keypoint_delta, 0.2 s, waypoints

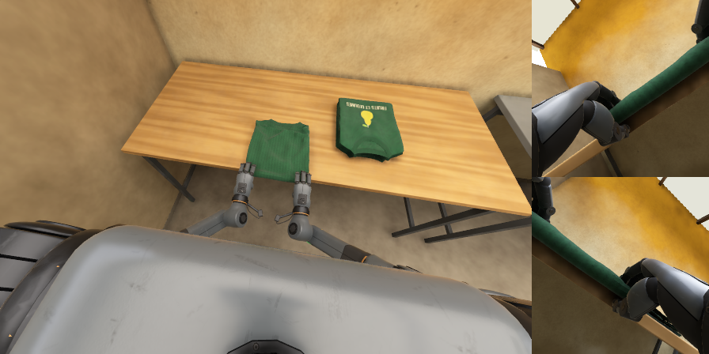R 143 695 354, 13 53 84, 8 -85 52, 22, tips 18 36 121, 26 73 124, 6 74 124, -15 73 121. L -63 690 394, 13 54 83, -9 84 -53, 24, tips 17 -31 122, 26 -71 124, 6 -72 124, -14 -67 121. Base. Head 9 62. Camera 691, 0 88 47, 100 0 0

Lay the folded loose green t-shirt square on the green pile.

R500500499500505496501495502t500490502i500496500m500496500r500495500 L499499499500504498500497503t500504501i500502500m500505500r500501500 B500500500
